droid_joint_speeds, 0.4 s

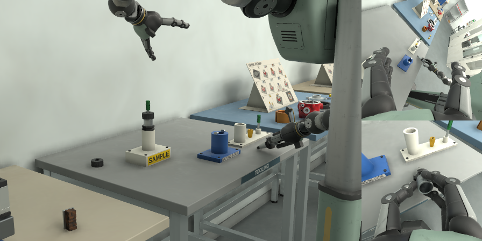R joints -37 10 -36 113 39 -10 84, 364 -122 916, 87 -4 -49, -1 -100 5, 26, tips 0 -17 144, 23 8 144, 0 27 148, -23 8 144. L joints 44 108 -53 124 -19 43 -156, 440 302 1302, 35 -82 -46, -56 -57 60, 126, tips 0 76 145, 23 -74 147, 0 -74 147, -23 -74 147. Torso joints 922. Base. Camera -870 998 1369, 85 -48 -22, -50 -87 0

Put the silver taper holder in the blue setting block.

[0.16, -0.24, 0.01, 0.34, 0.30, -0.92, -0.68, 0.91, 0.000, -0.010, 0.003, 0.000, 0.003, 0.001, 0.000, 0.000, -0.001, 0.000, 0.003, 0.001, 0.00, 0.00, 0.00, 0.00, 0.00, 0.00, 0.00, 0.00, 0.000, 0.000, 0.000, 0.000, 0.000, 0.000, 0.000, 0.000, 0.000, 0.000, 0.000, 0.000, 0.000, 0.000, 0.000, 0.000]
